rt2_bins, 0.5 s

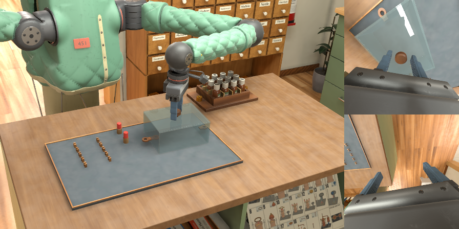R 598 -619 283, 0 0 -100, 0 -100 0, 110. L 720 43 112, 0 0 -100, 63 -78 0, 51. Base. Camera 1794 -727 861, -71 50 -50, 56 83 4

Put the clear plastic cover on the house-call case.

0 128 128 128 128 128 128 0 128 129 128 127 128 128 212 128 128 128
